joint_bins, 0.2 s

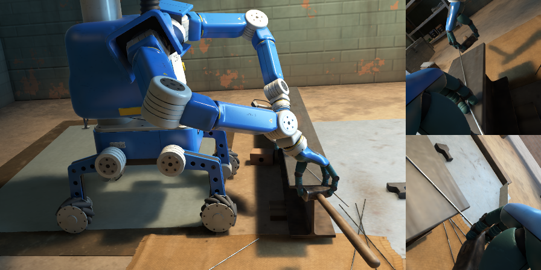R joints 26 76 -50 106 49 -42 30, 529 -353 213, -3 -11 -99, 96 28 -6, 58, tips 14 11 125, 25 79 125, 0 89 126. L joints 80 43 -112 102 36 -5 54, 472 -18 208, -6 -18 -98, -39 91 -14, 56, tips 24 -11 124, 21 -84 125, 2 -80 122. Torso joints 22. Base. Camera 379 -1467 784, -12 94 -33, 99 10 -8

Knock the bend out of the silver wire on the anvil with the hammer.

146 116 119 104 158 133 83 115 128 128 128 128 128 128 128 128 128 128 128 128 128 129 128 127 177 127 128 128 128 128 128 128 127 128 128 128 128 128
